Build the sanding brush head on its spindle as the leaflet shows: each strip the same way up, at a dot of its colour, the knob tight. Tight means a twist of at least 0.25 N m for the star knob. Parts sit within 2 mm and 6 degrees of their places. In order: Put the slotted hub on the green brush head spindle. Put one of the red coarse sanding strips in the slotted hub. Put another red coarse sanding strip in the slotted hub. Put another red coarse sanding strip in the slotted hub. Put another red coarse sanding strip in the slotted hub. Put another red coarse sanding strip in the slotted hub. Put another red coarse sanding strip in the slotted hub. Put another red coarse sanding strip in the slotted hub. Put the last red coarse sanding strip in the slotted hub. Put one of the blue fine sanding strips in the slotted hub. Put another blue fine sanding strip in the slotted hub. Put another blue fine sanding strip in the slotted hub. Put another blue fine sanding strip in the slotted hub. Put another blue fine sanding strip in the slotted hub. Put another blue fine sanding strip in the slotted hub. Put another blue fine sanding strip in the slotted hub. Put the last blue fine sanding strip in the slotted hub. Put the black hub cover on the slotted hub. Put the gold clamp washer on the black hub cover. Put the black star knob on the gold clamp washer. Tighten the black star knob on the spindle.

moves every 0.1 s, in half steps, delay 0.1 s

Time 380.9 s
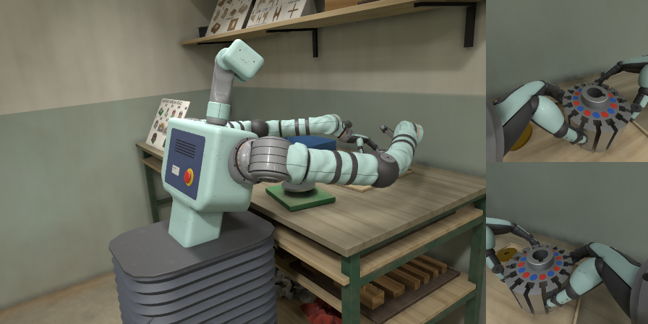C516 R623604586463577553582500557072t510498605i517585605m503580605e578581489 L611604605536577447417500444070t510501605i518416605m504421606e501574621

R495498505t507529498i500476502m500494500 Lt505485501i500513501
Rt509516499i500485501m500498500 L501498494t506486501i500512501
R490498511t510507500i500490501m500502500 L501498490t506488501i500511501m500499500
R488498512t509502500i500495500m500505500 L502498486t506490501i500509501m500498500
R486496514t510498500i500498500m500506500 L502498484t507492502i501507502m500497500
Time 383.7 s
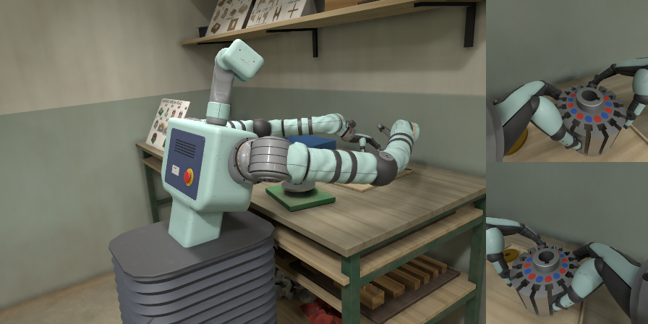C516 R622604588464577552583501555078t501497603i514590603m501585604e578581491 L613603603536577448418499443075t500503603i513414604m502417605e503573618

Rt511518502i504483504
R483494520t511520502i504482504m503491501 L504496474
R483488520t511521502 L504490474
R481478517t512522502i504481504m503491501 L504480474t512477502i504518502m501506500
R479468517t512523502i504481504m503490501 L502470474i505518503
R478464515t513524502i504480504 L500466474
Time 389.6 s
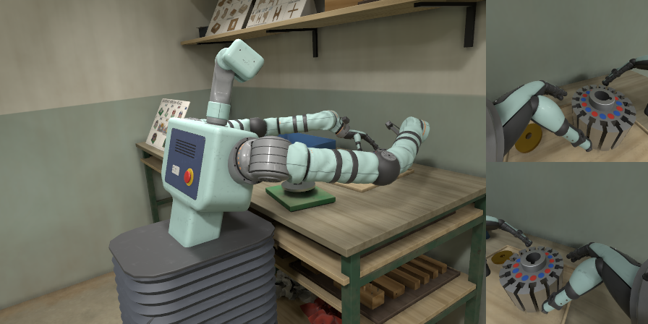C516 R627601584463577553582500557081t513489603i518587605m503590605e579580489 L610601608536577447417500444081t513510603i518411604m504410606e499572623

R484522514 L507526483
R488516510 L504518486
R491506505 L499508492
R494500501
hold
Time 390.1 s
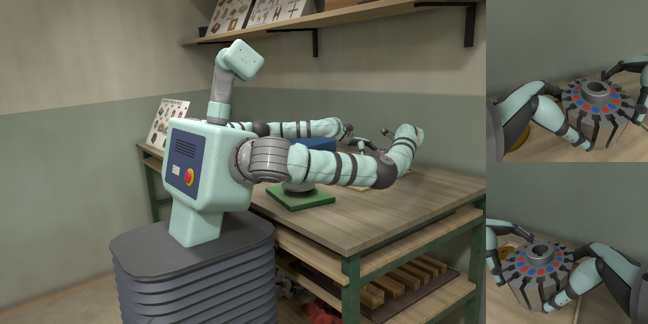C516 R624607587463577553582500557081t513489603i517588604m503590605e578583490 L612607605536577447417500444081t513510603i518411604m504410606e502575619

Ri501501499
hold
Rt500506501i501500500m500497500 Lt500499501i500502501m500502500
Rt500509501m500494500 Lt500496501i500505501m500505500
Ri501500500m500494500 Lt500495501
Rt500502500m500494500 Lt500494501m500504500
Rt501511502i500493502m500497501 Li500499500m500504500
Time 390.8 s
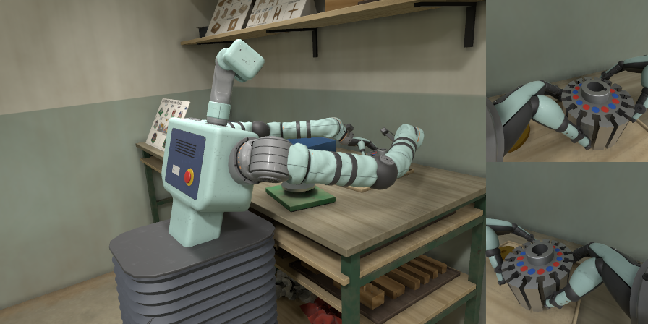C516 R624607587463577553582500557077t512496604i518588605m504584605e578583490 L612607605536577447418500443079t512507604i518414605m504415606e502575619

Rt502522502i500485504m500494501 Lt500502500m500504500
Rt503529501i500481504m500493501 Lt501493502i500509502m500502500
Rt504521500i500486502m500495500 Lt502479503i499520502m500506500
Rt504512499i501492501m500497500 Lt503463502i500528502m500510500
Rt504510498i501492499m500492499 L497496493t506463501
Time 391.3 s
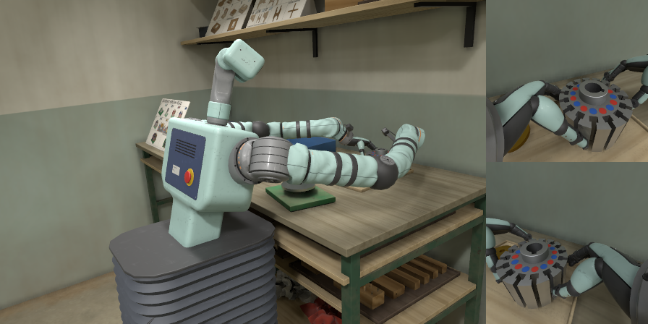C516 R625607586464577553583500556049t508514605i516574608m504577606e578583490 L612607606536577447418500443074t507505604i516416605m504420605e501575620

R491496509t505510497i502490497m500490499 Lt512467500i501525500m500508500
R489496508t506506499i502492497m500493499 L502494486t515475500i500521500m500504500
R488496510t507503500i502495498m500498500 L503496482t516481501i500518500m500502500
R486496514t507501501i502495500 L503496480t517484502i499515501m500499500
R484496516t508500500i502496500m500502500 L505496479t517489502i500511501m500498500
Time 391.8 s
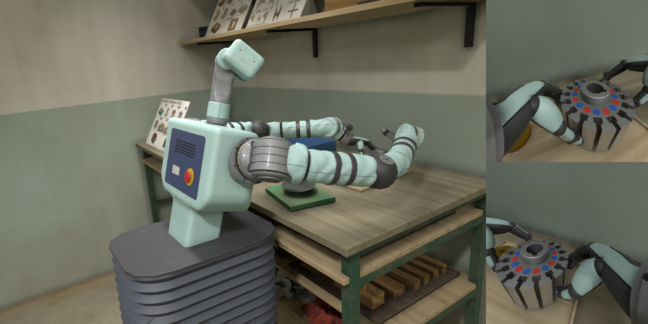C516 R625607587464577553583500556046t504513604i516575605m504568605e578582490 L612607606536577447418500443066t504501605i516419605m503425606e502575619

R483496518i502496500e500496516 L507496477t508493502i502508501m501497500
R481498519t509502500e498496516 L508496475t508494502i503506501
R481498519t510503501i503496501 L508496473t508494502m501498500
R479496519 L506496473
R481496517t512506502 Lt514490504i503509502m500501500
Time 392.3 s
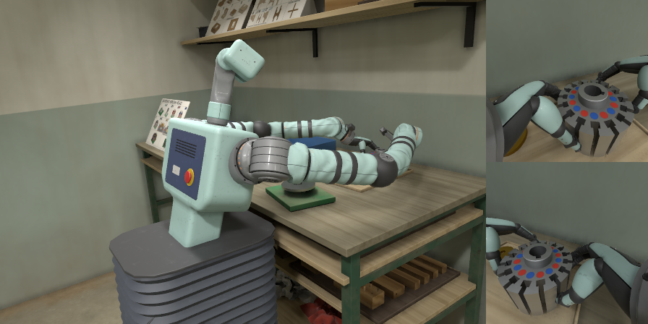C516 R624607588464577552583501556056t500506602i516579604m503571604e578581491 L613607604536577448417500444074t497505602i515416604m503421606e503574618

L501496482t516483505i502514502m500503500
Lt516478505i501517502m500505500
Rm501501501 Lt516476506i501518502m500506500
Lt516477505
R486498510509500505500 L502498484493500495500t516478505i501517502m501504500
R486498510517500509500 L502498484485500490500t516479506i501516502
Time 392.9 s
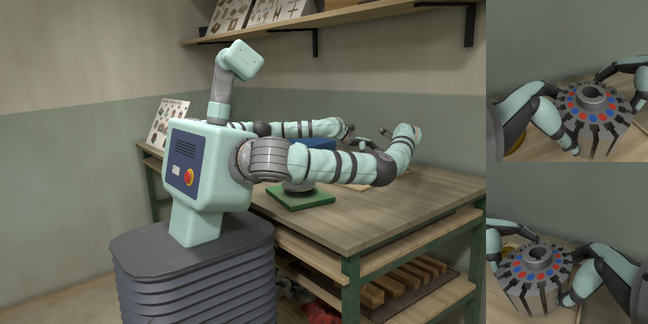C516 R624607588464577552582501557057t498505602i516579605m503570605e578581491 L613607604536577447417500444076t495507601i516416605m503421605e503574618

R486498510519500511500 L500498486482498487500t516480506i501515502
R486498512518500513500 L500500486480498487500t517481506m501503500
R486500512520500513500 L500500486480500487500t517480506
R486500512521500511500t515506502 L500500484480500487500t517479506m500504500
R486498512521500511500 L502498484480500487500t517478506i502515501
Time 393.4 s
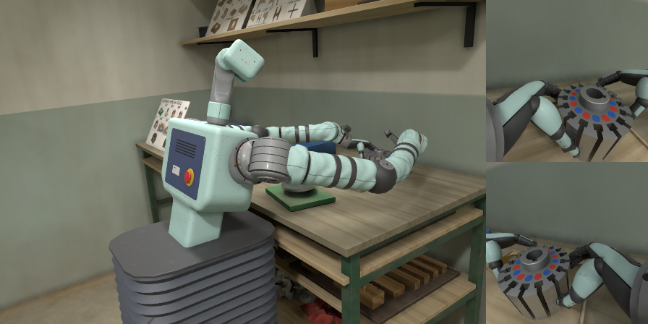C516 R624607588457565562582501557056t498505602i517578605m503570605e577586490 L613607604542565437417500444077t494508600i516417605m503420605e500580620

R486500512520500513500 L503498482482498487500
L503498482487498490500
hold
R484496516504502503500 Lt517479506i501514502m501504500
Lt517480506i501513502m501503500
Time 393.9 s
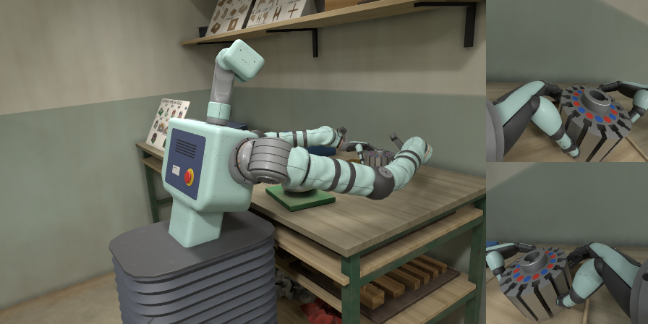C516 R624607588452555569582501557057t498505602i517578605m503571605e576590490 L613607604547555430417500444077t494509600i517417604m503420605e498584620

R485496516504500501500 Lt517481506
hold
Lt516479506i501515502m500505500
Lt516477506i501516502
R484496516 L503496478
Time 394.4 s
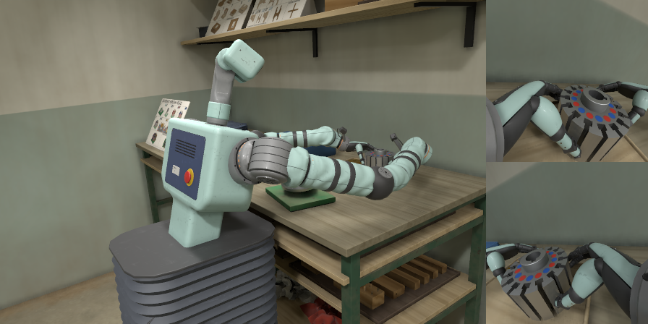C516 R624607588452554569582501557062t500502602i517580605m503574605e576590490 L613607604547554431417500444080t496510600i517415604m503419605e498585620

R481496519 L506496475
R481496521 L506496473496500497500
R481496521 L508498473t516475506i500518502m501507501
R481496521 L508498473t516472506i501519502m501509501
Li501520502
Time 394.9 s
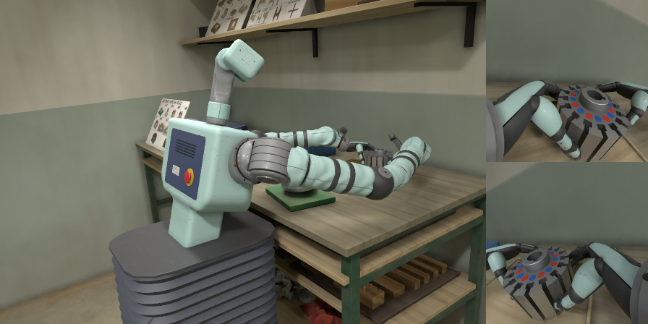C516 R623607589452554569582501557068t499499602i517582604m503577605e576590490 L614607604547554430417499444081t495511600i516415604m502417605e499585619

Lt517469506i502521502m501510500
Lt517468506i502522502
Lm501511500
R481498521 L508496471
R480498523 L509496469
R478498527 L509496467t517460505i501527501m501513500
R476496527 L509496465t517457504i501529501m501514500
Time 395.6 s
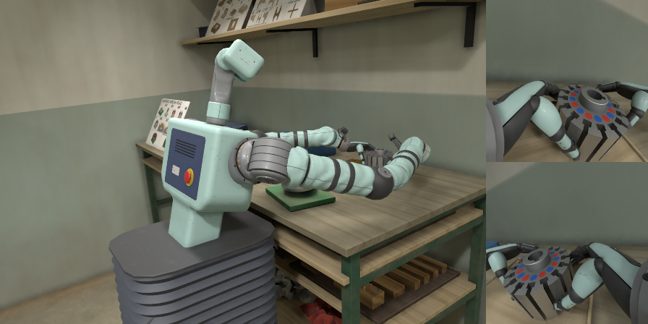C516 R623607589452554569583501556069t499499602i516583604m502577605e575590490 L614607604547554431418499443081t494511599i515415604m502417605e499584619

hold
R476496525 L507494465
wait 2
R476496525 L505494466
R476492525 L505490466
R476490525 L505488464
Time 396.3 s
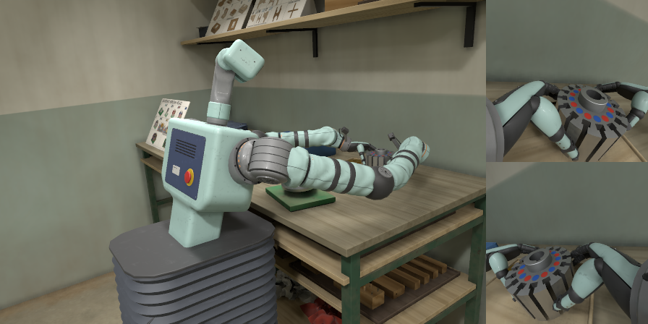C516 R623606589453554569583501556071t500498602i516585604m501578604e576590490 L614607604548554431418499442081t492510599i514415604m501417604e499584619

R474490524 L505488464
R474490524 L505488464
R476490525 L505488466
hold
hold
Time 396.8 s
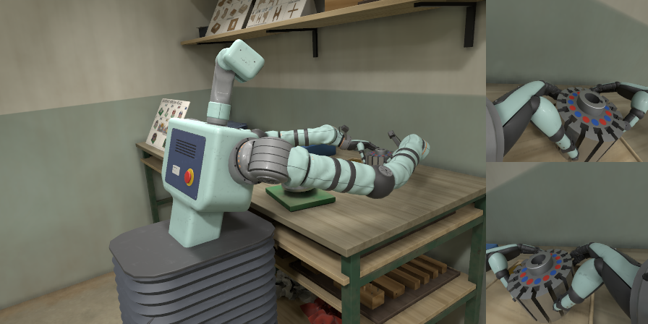C516 R623605589453555569583501556071t500498602i516585604m501578604e576589490 L614605604548554431418499442081t493510599i514415604m501416604e499583620

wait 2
R474496524 L505494466
hold
R474496524
L505494466
R476496525
hold
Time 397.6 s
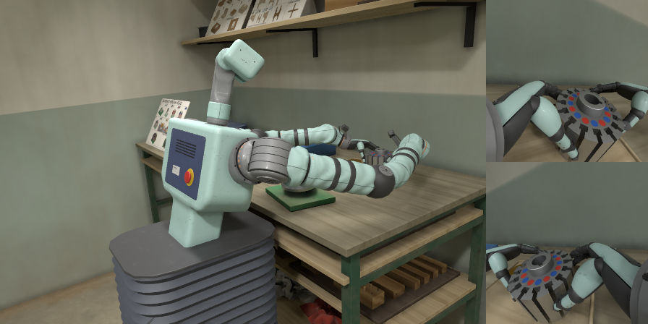C516 R623604589453555569583501556071t500498602i516585604m501579604e576589490 L614605604548554431418499442081t492510599i514415604m501416604e499583620

hold
R474494524 L505494466
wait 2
R476496525
L505494466
hold
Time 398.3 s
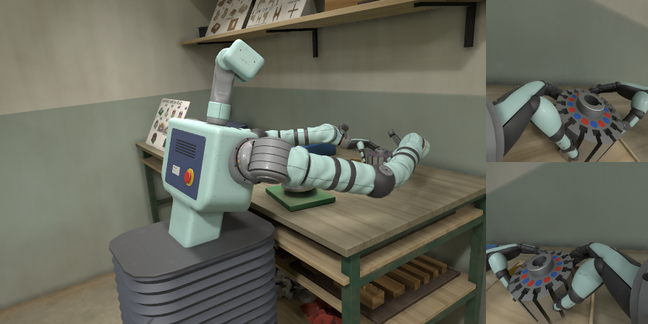C516 R623604589453555569583501556071t500498602i516585604m501579604e576589490 L614604604548554431418499442081t492510599i514415604m501416604e499583620

hold
R474496524
hold
R476496525
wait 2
R479496519 L502496472
R482496513 L497496477
R487498508 L494496483
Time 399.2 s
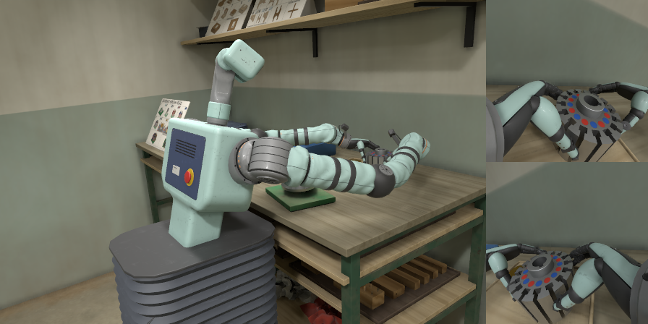C516 R623603589453554569583501556071t500498603i516585604m501579605e576589490 L614604604548554431418499443081t494510600i515415604m501417604e499583620

R491498503 L494496489
R494496499 L491496495t515461503i501527501m502513500
R497496495 L490496499t513464503i501525501m502511500e500500502
R497496495 L493496495t514476503i501518501m501504501e500500498
R499498496 L495496493t512493502i502508501m500497501
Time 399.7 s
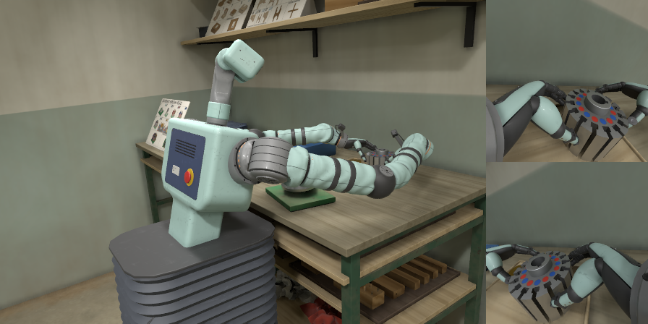C516 R625603587452554569582500557067t506500604i517582604m503578605e576589488 L611604607548553430418499443050t501490604i516426606m503428605e497583623

Lt510502502i501502501m500494501
Lt507508500i501499500m500493500
Lt505504500i501502500m500498500
Lt507502500i501499500m500498500
R492496503t502507501i501495501m500497500 L497496493t504499500i501503500m500501500
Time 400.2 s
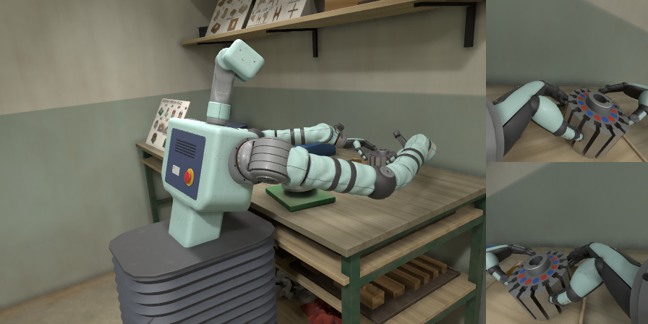C516 R625603585452553570582500557062t510502604i517579605m503575606e576589488 L611604606548553430417500444063t507498605i516422606m503422606e496583623

R496494497t500502500i500499500m500499500 L492494501t501497501i500503501
R501490492t499498500i500502500m500502500 L489490506t499496501i500503501m500499500
R504482486t499496500i500503500m500504500 L486484512t498498501i500501501m500498500
R507476481t500495500i500504500m500505500 L484478516t498501500i500499500m500497500
R507472481t502492500i500507500m500508500 L484472516t501508499i500492499m500492500
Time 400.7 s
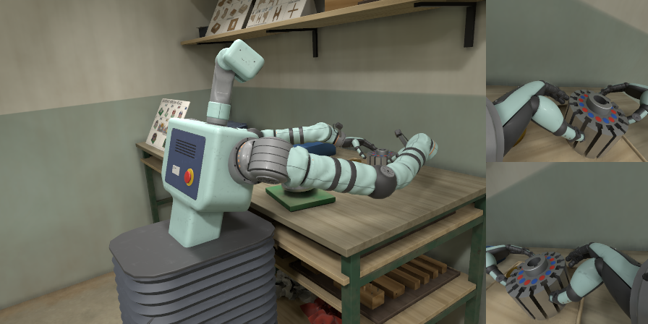C516 R626602584452553570582500557062t509502604i517580605m503575606e577588487 L610602608548553430417500444063t508497605i517423606m503421606e495583625

R507468483t503489499i501508499m500512500 L486468514t504510498i501490498m500490499
R504470486t503490499m500511500 L488470510t505510498i501491498
R501476490t502494499 L491474509
R499484496 L493484503t502504499m500498500
hold
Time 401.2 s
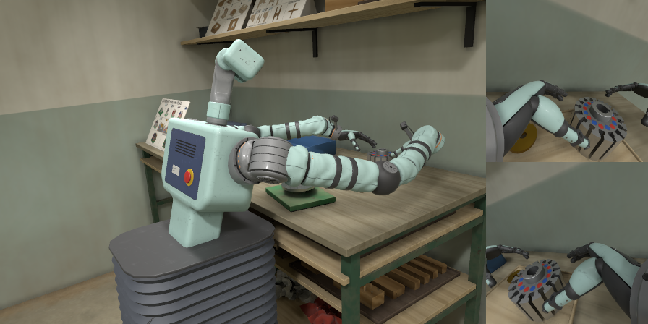C516 R629595580452553570582500557081t512489603i518589604m503589606e578585485 L607595612548553430417500443081t511509604i517412604m503411605e492579628

Lt501502500
hold
hold
hold
hold
